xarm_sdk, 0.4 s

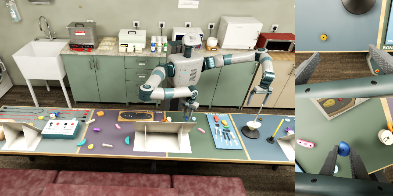R 460 -173 92, -1 0 -100, -83 -55 1, 30. L 564 399 166, 0 0 -100, -24 -97 0, 128. Base. Camera 1439 -879 1178, -74 28 -61, 34 94 2
right.set_servo_cartesian([459.9, -172.7, 91.7, 179.6, 0.0, -56.5])
right.set_gripper_position(197)
left.set_servo_cartesian([563.8, 399.2, 166.4, -180.0, -0.2, -13.8])
left.set_gripper_position(850)
base.move(0.0, 0.0, 0.0)

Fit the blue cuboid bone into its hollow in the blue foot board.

right.set_servo_cartesian([499.2, -63.9, 84.9, 180.1, -0.1, -43.8])
right.set_gripper_position(0)
left.set_servo_cartesian([563.7, 399.4, 166.3, -180.0, -0.2, -13.8])
base.move(-0.1, 0.0, 0.0)
